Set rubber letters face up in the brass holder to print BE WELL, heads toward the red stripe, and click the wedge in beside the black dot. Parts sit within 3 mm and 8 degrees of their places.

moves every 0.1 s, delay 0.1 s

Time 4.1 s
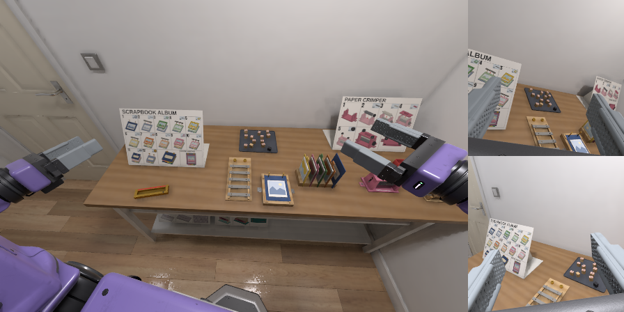C548 R563558318445507583583492556094e631586204 L411572326548507587584469456094e438505264 E514547

hold
hold
L500499500
hold
hold
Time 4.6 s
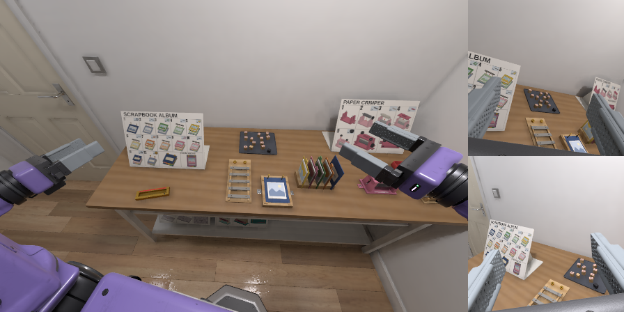C548 R563560318445507583583492556094e630587204 L411573326548507587584469456094e437505265 E514547

B500500502
R500499500 B500500511
B500500528
R499499500 L499500499 B500500547
B500500561
R497499501 L497500499 B500500569
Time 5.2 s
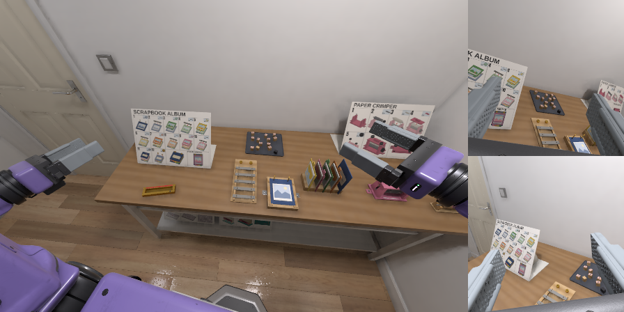C548 R563560318445507583583492556094e630587204 L411573326548507587584469456094e437505265 E514547

B500500570
B500500565
B500500553
R501500499 B500500537
R501500499 B500500519
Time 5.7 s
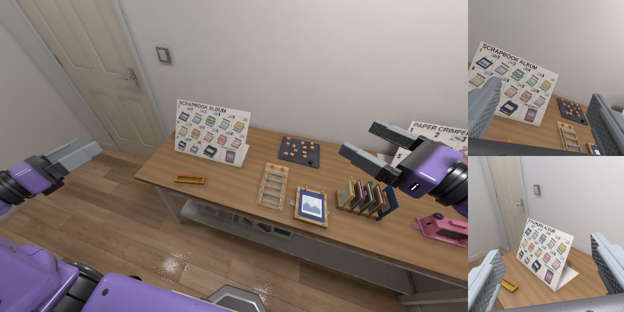C548 R563559318445507583583492556094e631587204 L411573326548507587584469456094e437505265 E514547

L502500501 B506500510
R502500499 B516500515
B530501528
R501502506 B542502542
R499502508 L499502506 B554502552
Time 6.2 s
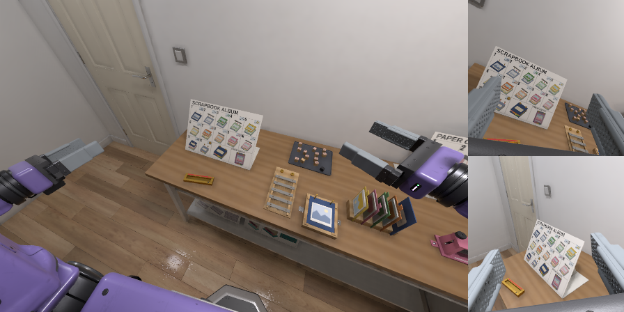C547 R563559318445507583583491556094e630587206 L411573327548506587584469456094e437505267 E514547

B562503560
L498501502 B567504566
R499500501 B569505570
B569504568
B566504564
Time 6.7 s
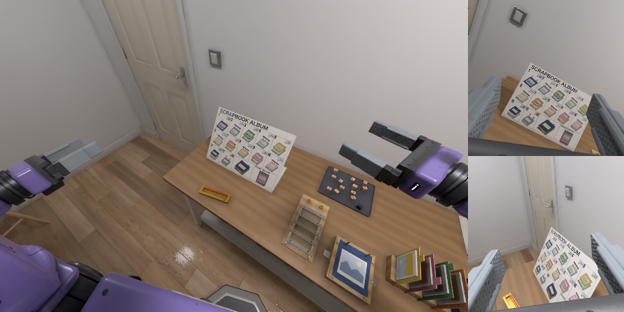C548 R563559318445507583583492556094e630587204 L411573326548507587584469456094e436505265 E514547

B561503558
B552503551
B541502540
B528501528
L499498495 B515501512
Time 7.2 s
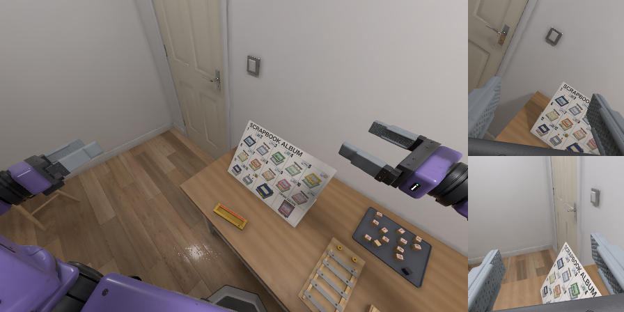C548 R563560318445507583583492556094e630586203 L411573326548507587584469456094e436505263 E514547

R500498494 L501498496
hold
R501499496
hold
hold
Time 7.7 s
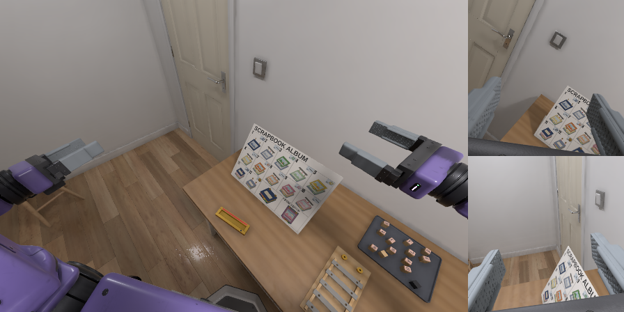C548 R563559318445507583583492556094e630587205 L411573326548507587584469456094e437505266 E514547

hold
hold
hold
hold
hold
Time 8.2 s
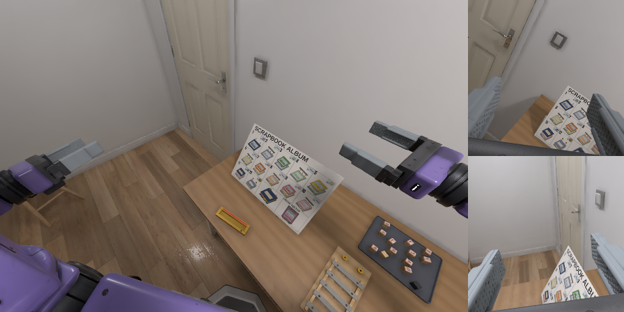C548 R563559318445507583583492556094e631587204 L411573326548507587584469456094e437505265 E514547

hold
E496501
E477508
E446520
E410533
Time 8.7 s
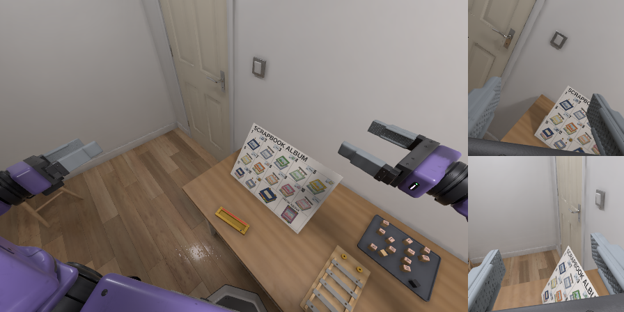C548 R562559319443507582582492557094e631587206 L410573325547507588585469457094e437505264 E513548

E381544
E367549
E370547
E392539
E427526
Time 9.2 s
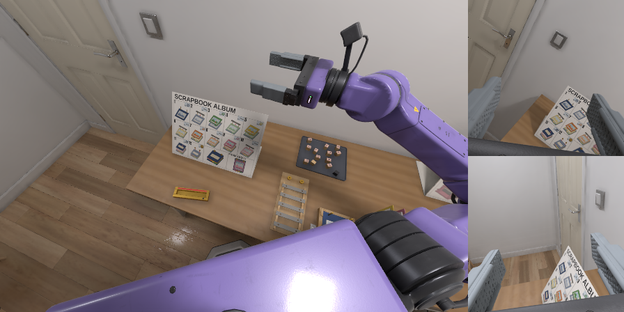C560 R507556341409507541540492591094e624583281 L374569267494507600595469508094e428501229 E482559

hold
hold
hold
hold
hold
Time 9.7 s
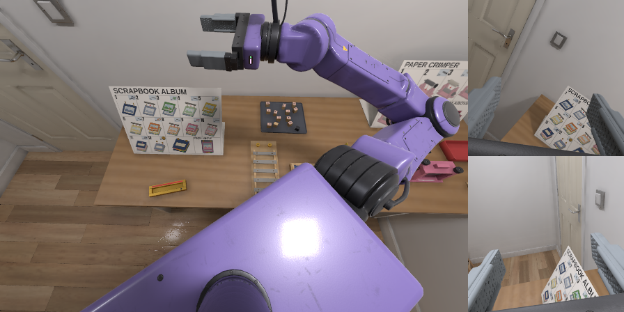C565 R479554341402507517516492598094e608582312 L369568236469507595590469531094e431500213 E467564

hold
R502501501498500498500
R503502503495501495500
R506503506491502491500e501488502
R508505507488503487500
R512507510485504484500
R514508511483505481500
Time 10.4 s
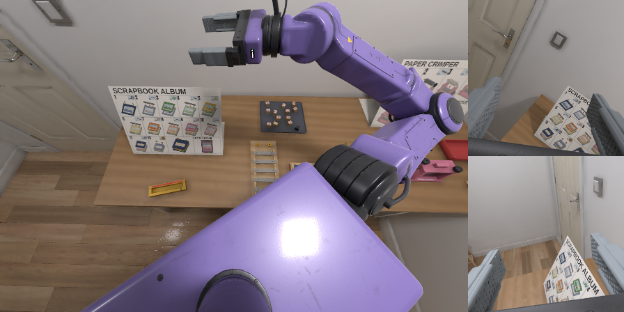C565 R481555343403517517517499598094e608579312 L369568236469507595590469531094e431500213 E467564

R516509514481508480500
R517510514481509479500
R518512515481511479500
R519512515481513480500
R520513516482515480500
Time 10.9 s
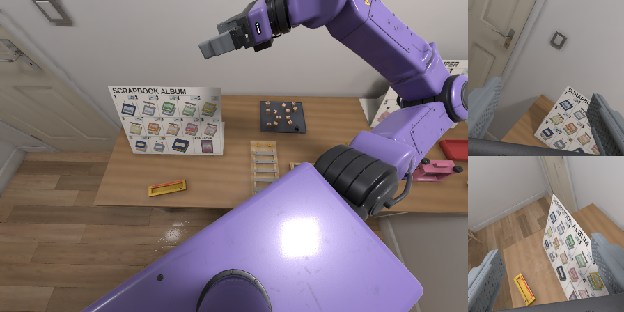C565 R487559348414548518530518594094e606570316 L369567236469507595590469531094e431500213 E467564

R521513516482517480500
R522515517483519480500
R524516518483522481496
R526518520484525481500
R528519522485527482497
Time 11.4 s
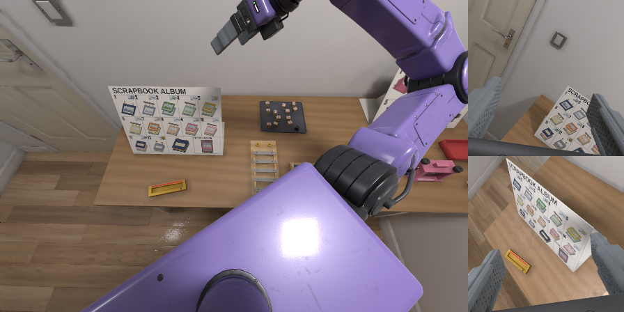C565 R496565355437575521558528576090e603560319 L369567236469507595590469531094e431500213 E467564

R530521524486531483500
R533524527487535484495
R537528531489541486500e494497506
R541533534491546489494e497502504
R543538537493550493500e502511502
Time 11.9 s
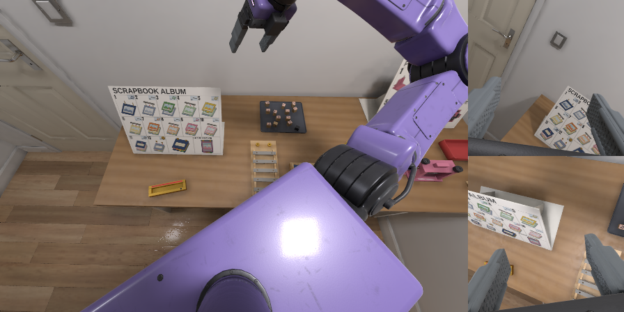C565 R509574366468591525591522535082e599554322 L369568236469507595590469531094e432500213 E467564

R544542538496551498494e504513499
R543545538498551502500e508521497
R542547537499550506496
R540548536499548509500
R539550535499546510496
